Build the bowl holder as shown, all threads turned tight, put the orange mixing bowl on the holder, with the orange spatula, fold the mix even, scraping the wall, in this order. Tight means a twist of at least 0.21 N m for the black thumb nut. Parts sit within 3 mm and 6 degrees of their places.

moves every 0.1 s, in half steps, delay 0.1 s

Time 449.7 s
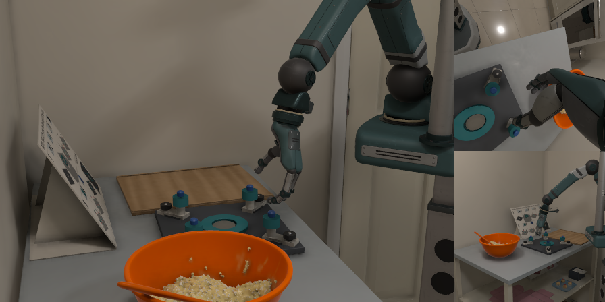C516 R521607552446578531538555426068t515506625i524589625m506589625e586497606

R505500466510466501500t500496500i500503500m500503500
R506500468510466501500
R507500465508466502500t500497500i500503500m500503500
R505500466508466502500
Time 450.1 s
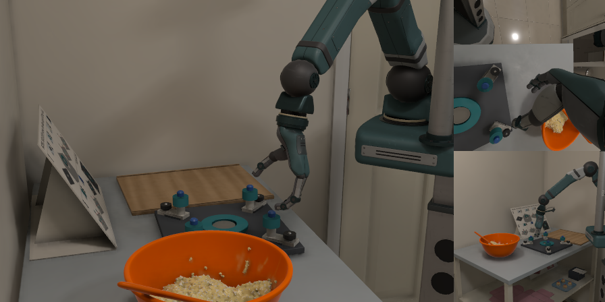C516 R521607545439576522554560442075t515502625i524592625m506591625e585499602

R506502468510466501500t500497500i500503500m500503500
R505500466509468499500
R505500466507468500500t500497500i500503500m500503500
R505500466507466500500
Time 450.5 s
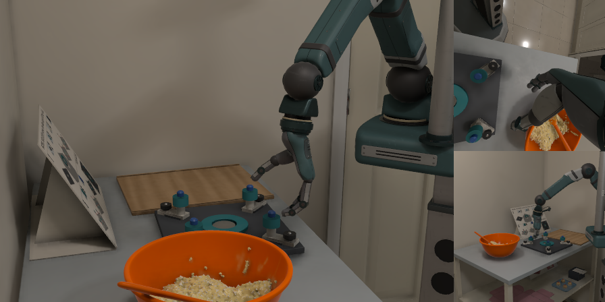C516 R522607537435575512566564460081t515499625i524595625m506594625e584502598

R504500469509466499500t500497500i500503500m500503500
R503500467509468499500
R503500467507468500500t500497500i500503500m500503500
R503500467507468500500
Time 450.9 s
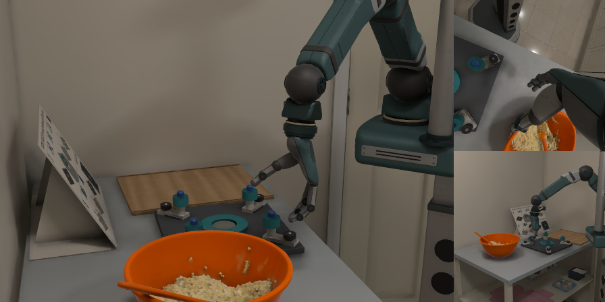C516 R523607530434575500573565481087t515496625i524598625m506597625e584505594

R503498470506470499500i500501500
R502500480504480500500
hold
hold
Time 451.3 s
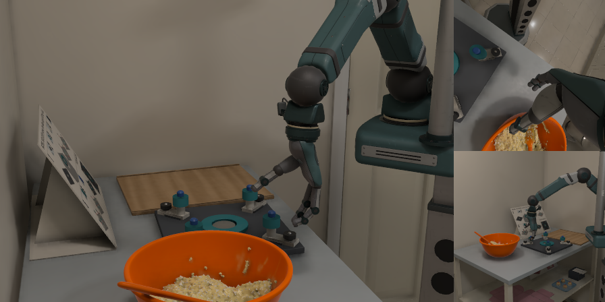C516 R523607524435575491576565497091t515494625i524600625m506599625e583509590

hold
R501500487502488499500t500499500i500501500m500502500
R503500475506474499500t500498499i500503500m500503500
R503500467506468499500m500503500
